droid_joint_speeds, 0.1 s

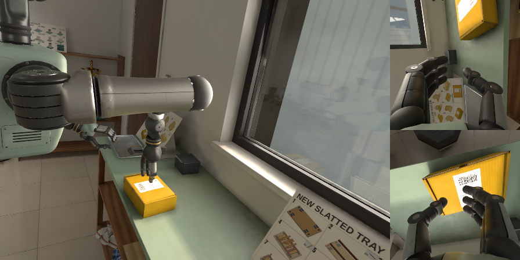R joints 97 16 -112 103 -67 0 103, 474 -29 149, 3 3 -100, 29 96 4, 30, tips 0 -25 145, 23 24 147, 0 23 147, -23 24 147. L joints -21 95 -44 136 34 -8 53, 420 261 194, 77 -49 -41, -35 22 -91, 30, tips 0 25 145, 23 -22 146, 0 -23 147, -23 -23 146. Torso joints 835. Base. Camera -19 -787 669, 65 69 -31, 75 -64 15

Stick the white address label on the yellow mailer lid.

[0.22, 0.64, -0.02, 0.47, -0.03, -0.01, -0.52, 0.77, 0.000, 0.000, 0.000, 0.000, 0.000, 0.000, 0.000, 0.000, 0.000, 0.000, 0.000, 0.000, 0.00, 0.01, -0.01, -0.01, 0.01, 0.02, 0.01, 0.76, 0.000, 0.000, 0.000, 0.000, 0.000, 0.000, 0.000, 0.000, 0.000, 0.000, 0.000, 0.000, 0.000, 0.000, 0.000, 0.00]
